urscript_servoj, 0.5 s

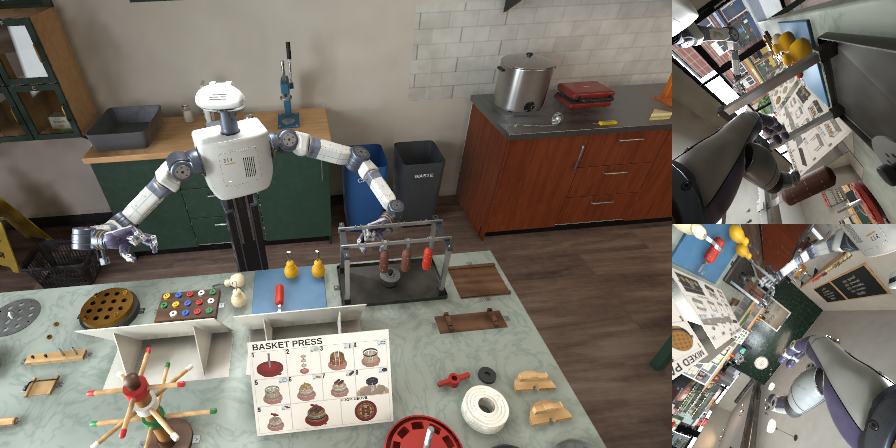R joints 0 54 34 100 131 -73 -144, 498 -419 417, 94 34 -1, -34 94 1, 50, tips 15 14 124, 24 79 125, 6 79 125, -10 40 66, -21 39 60. L joints 32 65 -47 71 -18 63 -9, 587 372 177, 88 -44 -19, 45 89 1, 50, tips 15 -14 124, 24 -79 126, 6 -79 125, -10 -40 66, -21 -39 59. Torso joints 779. Base. Camera 1631 -267 1274, -71 33 -62, 44 90 -3
servoj([0.0025, 0.9410, 0.5947, 1.7435, 2.2914, -1.2783, -2.5171]) # right
rq_move(122) # right
set_thumb([0.015, 0.014, 0.124]) # right
set_index([0.024, 0.079, 0.125]) # right
set_middle([0.006, 0.079, 0.125]) # right
set_ring([-0.010, 0.040, 0.066]) # right
set_little([-0.021, 0.039, 0.060]) # right
servoj([0.5550, 1.1401, -0.8185, 1.2374, -0.3145, 1.1068, -0.1612]) # left
rq_move(121) # left
set_thumb([0.015, -0.014, 0.124]) # left
set_index([0.024, -0.079, 0.126]) # left
set_middle([0.006, -0.079, 0.125]) # left
set_ring([-0.010, -0.040, 0.066]) # left
set_little([-0.021, -0.039, 0.059]) # left
set_torso([0.779])
set_base([0.000, 0.000, 0.0000])

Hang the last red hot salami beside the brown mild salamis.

servoj([0.0031, 0.9420, 0.5946, 1.7420, 2.2919, -1.2788, -2.5168]) # right
rq_move(121) # right
set_thumb([0.014, 0.014, 0.124]) # right
servoj([0.3693, 1.2649, -0.8464, 1.3885, -0.2201, 1.2699, -0.4482]) # left
set_index([0.024, -0.080, 0.126]) # left
set_ring([-0.010, -0.041, 0.066]) # left
set_base([0.000, 0.000, 0.0003])
